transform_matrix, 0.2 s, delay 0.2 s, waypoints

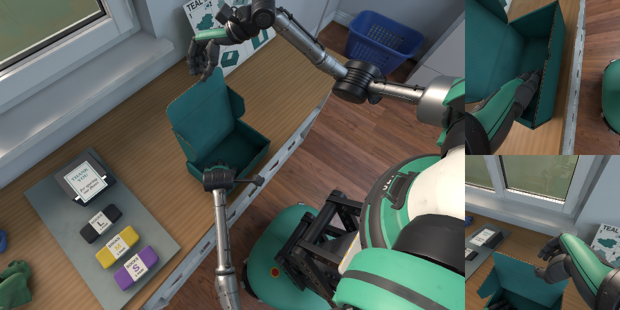R 612 -3 1080, -2 49 -87, 100 -1 -3, 20, tips 15 30 124, 21 64 125, 4 65 125, -13 64 122, -28 66 109. L 419 127 795, -17 22 -96, -64 72 27, 32, tips 55 -104 74, 27 -144 97, 5 -158 96, -18 -145 97, -40 -123 85. Base. Camera 248 317 1545, 27 -37 -89, -77 -64 3
right matrix: 0.022 1.000 -0.019 0.612 0.872 -0.010 0.490 -0.003 0.489 -0.027 -0.872 1.080; gripper: 0.020; thumb: 0.015 0.030 0.124; index: 0.021 0.064 0.125; middle: 0.004 0.065 0.125; ring: -0.013 0.064 0.122; little: -0.028 0.066 0.109
left matrix: -0.747 -0.644 -0.166 0.419 -0.664 0.715 0.218 0.127 -0.022 0.273 -0.962 0.795; gripper: 0.032; thumb: 0.055 -0.104 0.074; index: 0.027 -0.144 0.097; middle: 0.005 -0.158 0.096; ring: -0.018 -0.145 0.097; little: -0.040 -0.123 0.085
base: 0.000 0.000 0.000

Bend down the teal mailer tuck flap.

right matrix: 0.013 1.000 -0.011 0.607 0.872 -0.006 0.489 -0.004 0.489 -0.016 -0.872 1.048; gripper: 0.000; thumb: 0.018 0.058 0.114; index: 0.020 0.050 0.120; middle: 0.004 0.057 0.122; ring: -0.013 0.063 0.121; little: -0.028 0.065 0.109
left matrix: -0.746 -0.610 -0.267 0.411 -0.666 0.684 0.299 0.134 0.000 0.401 -0.916 0.777; gripper: 0.016; index: 0.027 -0.144 0.096; middle: 0.005 -0.127 0.123; ring: -0.017 -0.145 0.098
